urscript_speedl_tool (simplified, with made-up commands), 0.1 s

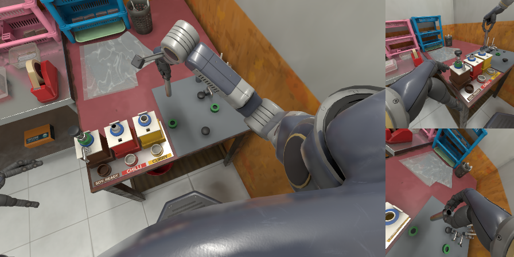R -92 502 453, 0 100 0, -45 0 89, 14, tips 16 32 125, 23 59 125, 6 61 126, -10 42 56, -22 42 51. L -463 572 95, 55 79 26, 8 26 -96, 96, tips 15 12 123, 21 -106 124, 4 -106 125, -13 -107 122, -28 -104 102. Base. Head -22 64. Camera 763, 0 90 44, 100 0 0

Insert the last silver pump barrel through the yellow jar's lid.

right: speedl(in_tool([0.219, -0.080, -0.054, -0.01, -0.02, -0.26]), a=5)
right: rq_move(254)
right: set_thumb([0.000, 0.000, 0.000])
right: set_index([0.000, 0.000, 0.000])
right: set_middle([0.000, 0.000, 0.000])
right: set_ring([0.000, 0.000, 0.000])
right: set_little([0.000, 0.000, 0.000])
left: speedl(in_tool([0.000, 0.000, 0.000, 0.00, 0.00, 0.00]), a=5)
left: rq_move(0)
left: set_thumb([0.000, 0.000, 0.000])
left: set_index([0.000, 0.000, 0.000])
left: set_middle([0.000, 0.000, 0.000])
left: set_ring([0.000, 0.000, 0.000])
left: set_little([0.000, 0.000, 0.000])
set_base([0.000, 0.000, 0.00])
set_head([0.00, 0.00])
